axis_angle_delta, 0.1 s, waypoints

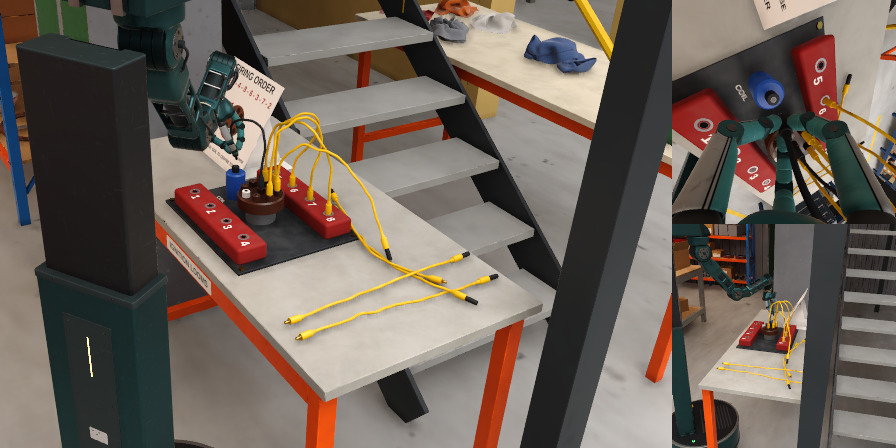R 569 114 1020, 20 -33 -92, 11 -93 36, 9, tips 0 -12 151, 12 7 151, -12 7 151. Base. Camera -1162 -924 1952, 80 34 -50, 42 -91 6

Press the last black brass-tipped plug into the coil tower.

position: 1.5 0.3 -0.4; rotation: 0.44 0.50 -0.75 10.7; gripper: 1.8; thumb: 0.0 2.3 -1.5; index: -3.1 -1.7 -2.5; middle: 2.9 -1.4 -2.1
base: 0.1 0.0 0.0
